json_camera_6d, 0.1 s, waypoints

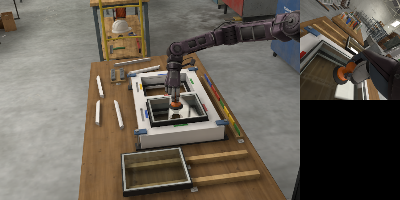R 109 -6 1347, 2 89 45, -14 45 -88, 12, tips 12 26 103, 20 51 105, 3 50 105, -9 36 47, -18 35 43. Base. Camera 1675, -5 -85 -52
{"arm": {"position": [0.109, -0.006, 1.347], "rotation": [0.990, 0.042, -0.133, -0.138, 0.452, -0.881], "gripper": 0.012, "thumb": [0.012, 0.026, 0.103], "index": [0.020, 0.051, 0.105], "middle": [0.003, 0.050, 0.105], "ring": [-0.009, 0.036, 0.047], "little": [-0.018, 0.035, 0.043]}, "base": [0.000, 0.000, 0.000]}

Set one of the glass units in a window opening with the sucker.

{"arm": {"position": [0.111, 0.013, 1.359], "rotation": [0.989, 0.044, -0.142, -0.146, 0.461, -0.875], "gripper": 0.000, "thumb": [0.017, 0.061, 0.084], "index": [0.016, 0.028, 0.094], "middle": [0.004, 0.032, 0.094], "ring": [-0.009, 0.036, 0.047], "little": [-0.018, 0.035, 0.043]}, "base": [0.000, 0.000, 0.000]}
